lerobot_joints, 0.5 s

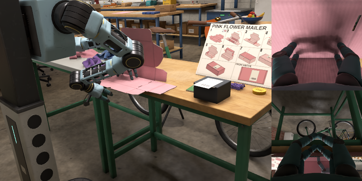R joints 54 13 -127 114 -5 -100 35, 315 -28 781, 77 1 -64, -1 100 0, 0, tips 18 -5 131, 19 8 130, -19 6 130, -19 -7 130. L joints 48 13 -61 81 38 -91 -36, 514 40 839, 17 0 -99, 0 100 0, 104, tips 18 61 131, 19 -60 131, -19 -60 131, -19 60 131. Torso joints 725. Base. Camera -448 -1066 1282, 64 69 -35, 71 -70 -7
{"right_j1.pos": 54.4, "right_j2.pos": 13.1, "right_j3.pos": -127.4, "right_j4.pos": 113.8, "right_j5.pos": -5.0, "right_j6.pos": -100.3, "right_j7.pos": 35.2, "right_grip.pos": 0, "right_thumb_x.pos": 18.4, "right_thumb_y.pos": -5.3, "right_thumb_z.pos": 130.6, "right_index_x.pos": 18.6, "right_index_y.pos": 7.8, "right_index_z.pos": 130.5, "right_middle_x.pos": -18.6, "right_middle_y.pos": 6.5, "right_middle_z.pos": 130.4, "right_ring_x.pos": -18.6, "right_ring_y.pos": -6.6, "right_ring_z.pos": 130.2, "left_j1.pos": 47.5, "left_j2.pos": 13.0, "left_j3.pos": -60.9, "left_j4.pos": 80.8, "left_j5.pos": 38.4, "left_j6.pos": -91.0, "left_j7.pos": -36.4, "left_grip.pos": 93, "left_thumb_x.pos": 18.4, "left_thumb_y.pos": 60.7, "left_thumb_z.pos": 131.0, "left_index_x.pos": 18.6, "left_index_y.pos": -59.8, "left_index_z.pos": 130.8, "left_middle_x.pos": -18.6, "left_middle_y.pos": -59.9, "left_middle_z.pos": 131.3, "left_ring_x.pos": -18.6, "left_ring_y.pos": 59.9, "left_ring_z.pos": 131.2, "t1.pos": 725.4, "forward.pos": 0.0, "left.pos": 0.0, "turn_left.pos": 0.0}

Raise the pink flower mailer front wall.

{"right_j1.pos": 55.7, "right_j2.pos": 14.1, "right_j3.pos": -126.4, "right_j4.pos": 114.8, "right_j5.pos": -4.0, "right_j6.pos": -99.5, "right_j7.pos": 34.3, "right_grip.pos": 0, "right_thumb_x.pos": 18.4, "right_thumb_y.pos": -3.7, "right_thumb_z.pos": 129.6, "right_index_x.pos": 18.6, "right_index_y.pos": 4.4, "right_index_z.pos": 129.0, "right_middle_x.pos": -18.6, "right_middle_y.pos": 3.3, "right_middle_z.pos": 129.0, "right_ring_x.pos": -18.6, "right_ring_y.pos": -3.4, "right_ring_z.pos": 128.8, "left_j1.pos": 47.1, "left_j2.pos": 12.6, "left_j3.pos": -61.1, "left_j4.pos": 78.7, "left_j5.pos": 38.3, "left_j6.pos": -89.4, "left_j7.pos": -37.1, "left_grip.pos": 93, "left_thumb_x.pos": 18.5, "left_thumb_y.pos": 59.6, "left_thumb_z.pos": 131.3, "left_index_x.pos": 18.6, "left_index_y.pos": -60.2, "left_index_z.pos": 130.9, "left_middle_x.pos": -18.6, "left_middle_y.pos": -59.5, "left_middle_z.pos": 131.4, "left_ring_x.pos": -18.6, "left_ring_y.pos": 59.5, "left_ring_z.pos": 130.9, "t1.pos": 724.4, "forward.pos": 0.0, "left.pos": 0.0, "turn_left.pos": 0.0}
